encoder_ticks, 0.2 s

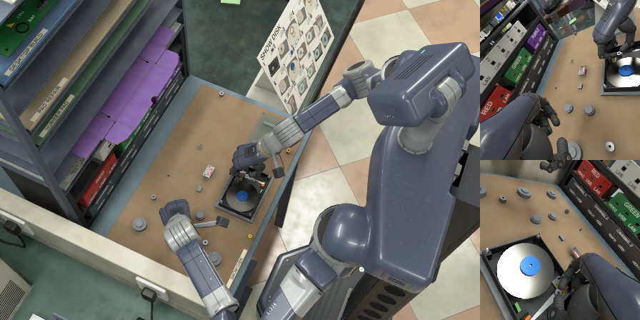R joints 53 42 -110 109 17 -64 44, 394 -45 905, -6 1 -100, 90 43 -5, 2, tips 18 34 106, 19 56 108, 6 45 64, -10 41 58, -22 41 52. L joints 67 71 -100 100 82 -49 -20, 468 198 984, -1 0 -100, -64 77 1, 10, tips 17 -29 106, 18 -65 107, 6 -43 74, -10 -40 66, -21 -39 60. Torso joints 692. Base. Camera 129 654 2359, 18 -45 -88, -91 -42 3
2655,2525,794,3288,2244,1322,2551,2,18,34,106,19,56,108,6,45,64,-10,41,58,-22,41,52,2815,2856,908,3181,2976,1496,1820,10,17,-29,106,18,-65,107,6,-43,74,-10,-40,66,-21,-39,60,692,0,0,2048

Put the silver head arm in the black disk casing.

2658,2523,789,3284,2240,1327,2551,0,18,37,104,20,53,106,6,45,64,-11,42,58,-21,40,53,2815,2856,908,3181,2976,1496,1820,10,17,-29,106,17,-64,107,6,-43,74,-10,-40,66,-21,-39,59,692,0,0,2048
